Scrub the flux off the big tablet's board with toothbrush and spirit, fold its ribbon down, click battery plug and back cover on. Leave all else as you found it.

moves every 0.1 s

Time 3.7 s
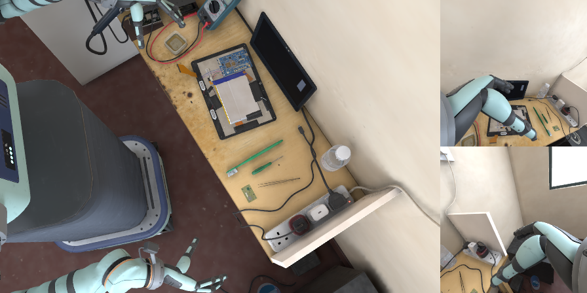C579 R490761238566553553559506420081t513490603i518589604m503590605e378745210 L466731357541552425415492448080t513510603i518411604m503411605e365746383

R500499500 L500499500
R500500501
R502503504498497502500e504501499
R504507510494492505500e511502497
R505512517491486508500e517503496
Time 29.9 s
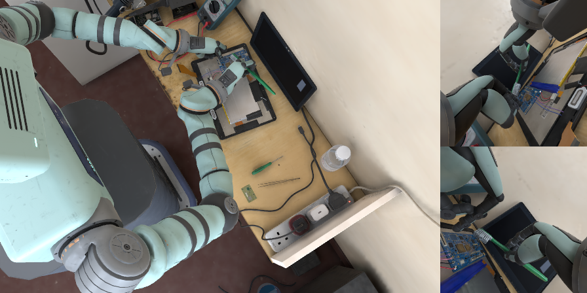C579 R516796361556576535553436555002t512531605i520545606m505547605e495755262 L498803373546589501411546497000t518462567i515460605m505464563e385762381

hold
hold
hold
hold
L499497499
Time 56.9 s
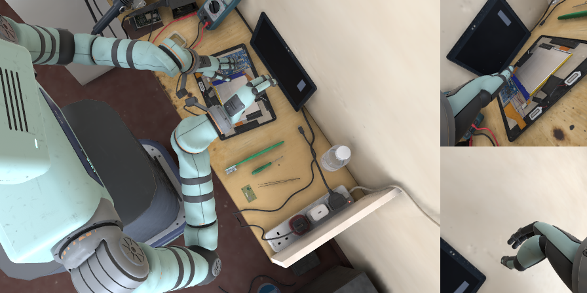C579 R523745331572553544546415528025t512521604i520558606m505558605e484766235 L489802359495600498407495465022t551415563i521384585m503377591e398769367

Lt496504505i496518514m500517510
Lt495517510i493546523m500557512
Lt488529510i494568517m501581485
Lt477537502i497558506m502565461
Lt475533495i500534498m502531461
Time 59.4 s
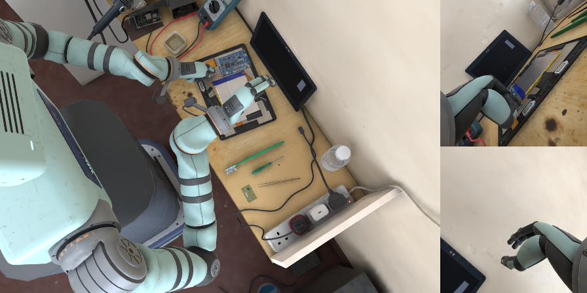C579 R522745331572553544545415528025t512521604i520558606m505558605e485766235 L489806358535593507408536483000t518463568i514459605m505463562e381768370

L500511500
L500507501
L500501501i500502499
L501494501
L502485502e504497508
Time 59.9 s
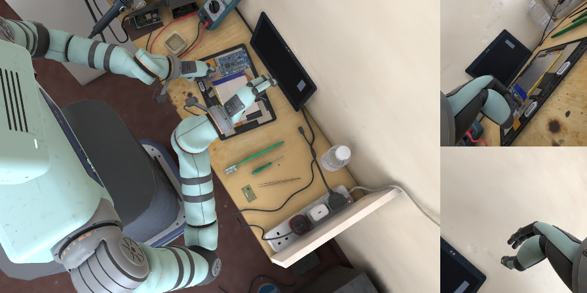C579 R523745332572553544546415528025t512521604i520558606m505558605e485766235 L489805359534594506408534483000t518463568i515462604m505463562e381768371

L502480503e504495510
L501481502e504496508
L501487501i499497501
hold
L500498500i500499501
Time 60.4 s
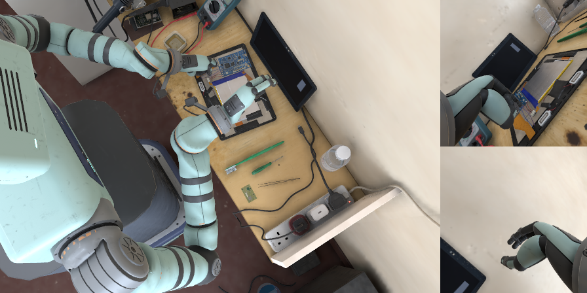C579 R523745331572553544546415528025t512521604i520558606m505558605e485766235 L490799360534594506408534483000t518463568i515461604m505463562e383766375

Li500499500
Li500499500
hold
hold
Lt500500502i499497501
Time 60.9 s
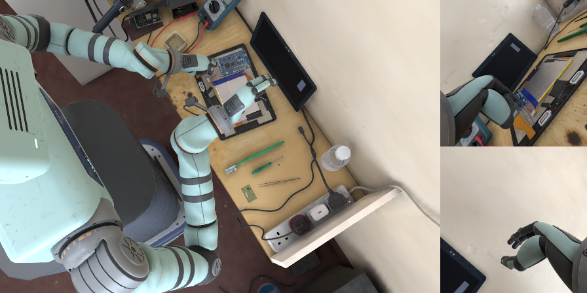C579 R523745331572553544546415528025t512521604i520558606m505558605e485766235 L490799360534594506408534483000t518463568i515460604m505463562e383766375

Lt499502515i498486504
Lt497516532i498468503
Lt496536534i499459500
Lt496544521i500465496
Lt498532506
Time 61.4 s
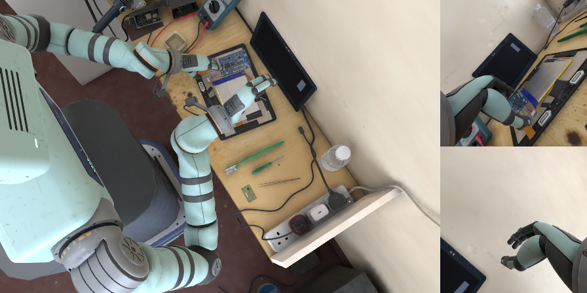C579 R523745331572553544546415528025t512521604i520558606m505558605e485766235 L490799360534594506408534483046t513499606i513417606m505463562e383766375

Lt499518498
hold
hold
hold
L499499499500499501500t500495501i500502501
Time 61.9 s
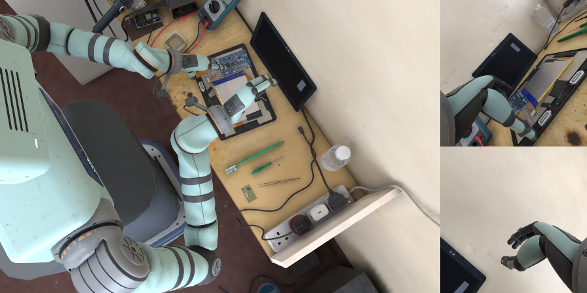C579 R523745331572553544546415528025t512521604i520558606m505558605e485766235 L490799360534594506408534482059t513510603i513413605m505463562e383766375

L499499499499499503500t500491499i500507498
L500500499499498505500t500487495i500512492
L500500499499497506500t500487488i500512488
L500500499498497506500t500489488i500510488
L500500499498498506500t501490491i501510493
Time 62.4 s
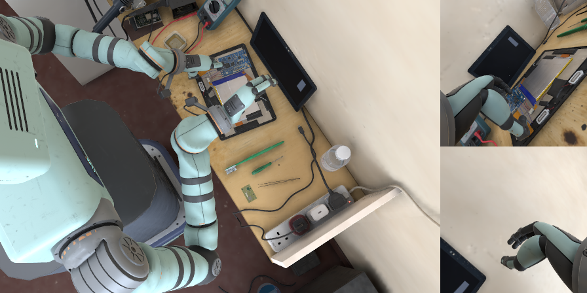C579 R523745331572553544546415528025t512521604i520558606m505558605e485766235 L490800360524597505406524477031t513491593i513431593m505463562e386767373

L500501498498498506500t501489496i501510497
L500501498499497506500t501491498i501510499
L500500499499497506500t501489499i501510500
L500500499498497506500i501505500
L500501499498497506500i500504500
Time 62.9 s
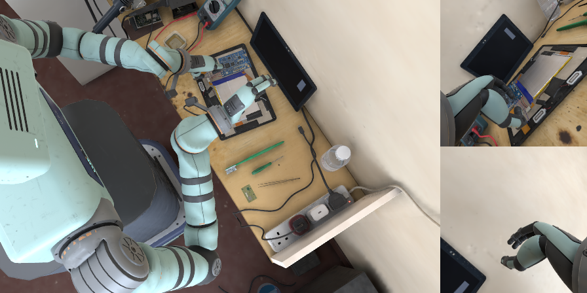C579 R523745331572553544546415528025t512521604i520558606m505558605e485766235 L490801359512599503405512472010t514477590i515444591m505464562e391768371

L499501499499497506500t500501501i500501500
L499501499499498506500t499504500i500505499m500500499
L500501499498498506500t500501500i500501500m501500500
L500500499498497506500i500501500
L500500498499497506500t500496499i500502499m500500499
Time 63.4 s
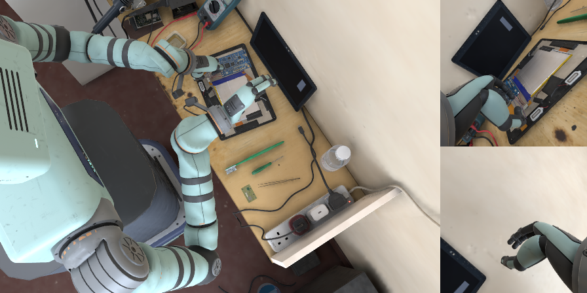C579 R523745331572553544546415528025t512521604i520558606m505558605e485766235 L490802359500600500406500467010t514477590i515446591m506464562e395769369

L499501499499498505500t500498500i500500501m500500501
L499502499499498504500t500498499i500502499m499500500
L500503499t500499500i500499500m500500501
L500504499i500499500
L499504500
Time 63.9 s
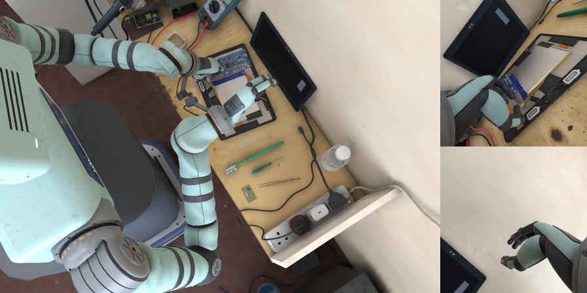C579 R523745331572553544546415528025t512521604i520558606m505558605e485766235 L489805359495600499407495465007t514475590i515447591m505464562e398769367

L499504500
L499505500
L499505499
L499505499
L500505499
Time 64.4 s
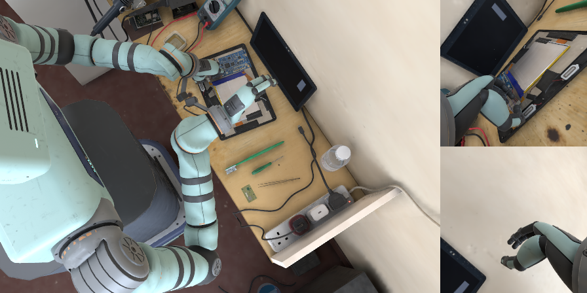C579 R523745331572553544546415528025t512521604i520558606m505558605e485766235 L489808359495600499407495465007t514475590i515446591m505464562e397769367

L500505500
L499503500
hold
hold
Lt500498500i500503500
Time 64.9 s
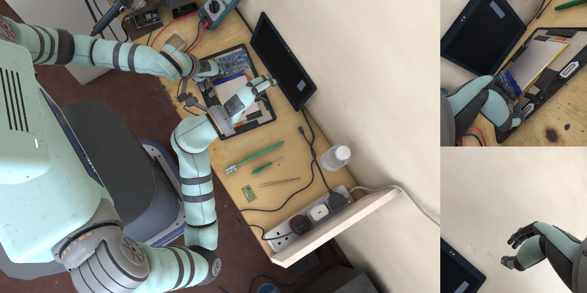C579 R523745331572553544546415528025t512521604i520558606m505558605e485766235 L489810359495600499407495465007t514475590i515446591m505464562e397769367

Lt500496500i500505500
hold
Li500505500
Li500505500
Lt500498500i500505500
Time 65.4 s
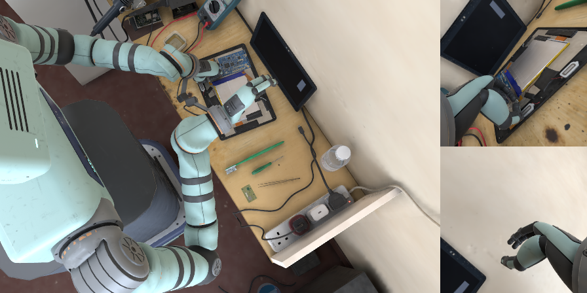C579 R523745331572553544546415528025t512521604i520558606m505558605e485766235 L489810359495600499407495465000t514471590i515453592m506464562e397769367

Lt500497501i501505500
Lt500497501i500499500
Lt500499499i500503498
Lt501496498i501506497m500500498
Lm500500497
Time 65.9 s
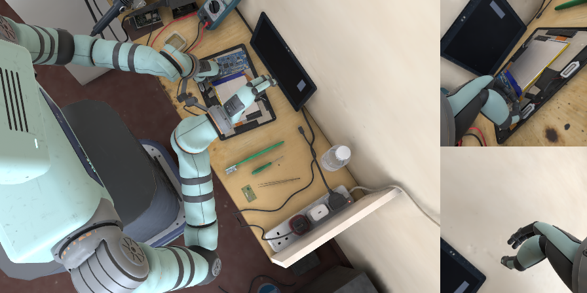C579 R523745331572553544546415528025t512521604i520558606m505558605e485766235 L489810359495600499407495465000t515470591i516455592m506464561e397769367

hold
Lm500500497
Lm500500497
hold
Lm500500497
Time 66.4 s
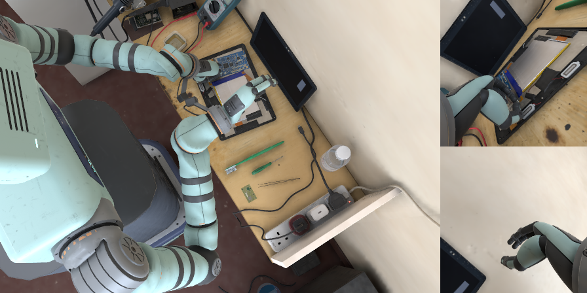C579 R523745331572553544546415528025t512521604i520558606m505558605e485766235 L489809359495600499407495465000t515470591i516455592m506464557e397769367

hold
L499498499
L499497499m500499498
L500496500
hold
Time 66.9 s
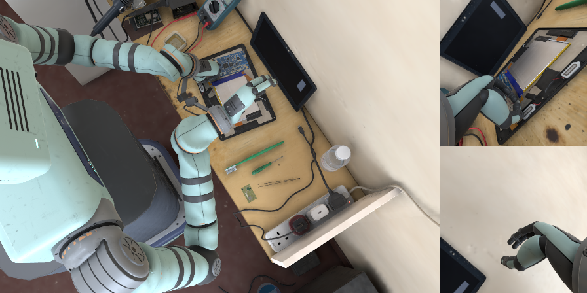C579 R523745331572553544546415528025t512521604i520558606m505558605e485766235 L489809359495600499407495465000t515470591i516455592m506463554e397769367

hold
hold
hold
hold
L499496499
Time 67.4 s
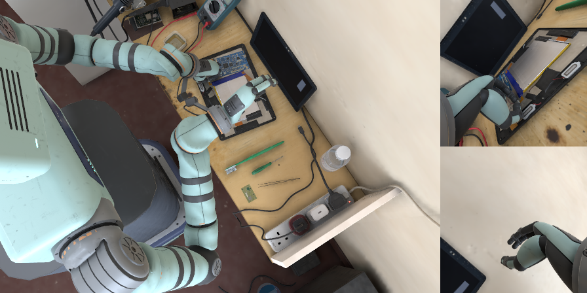C579 R523745331572553544546415528025t512521604i520558606m505558605e485766235 L489809359495600499407495465000t515470591i516456592m506463554e397769367

L499495499
L499495499
hold
L499496500
hold
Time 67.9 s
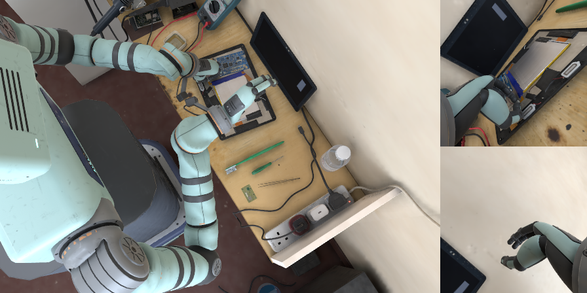C579 R523745331572553544546415528025t512521604i520558606m505558605e485766235 L489808359495600499407495465000t515470591i516456592m506463554e397769367

hold
hold
hold
L500499499
L500500499
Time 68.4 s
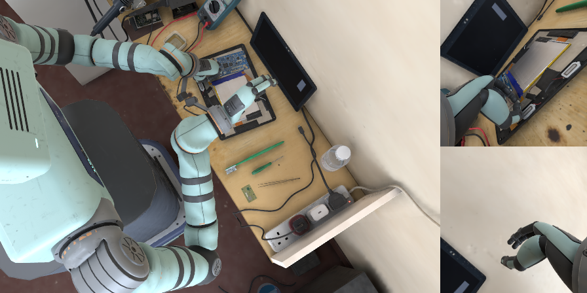C579 R523745331572553544546415528025t512521604i520558606m505558605e485766235 L489808359495600499407495465000t515470591i516456592m506463554e397769367

L499501499e502498504
L499502499
L499501500
L499501500t500495497i501505497
Lt500497498i501501498m500500502
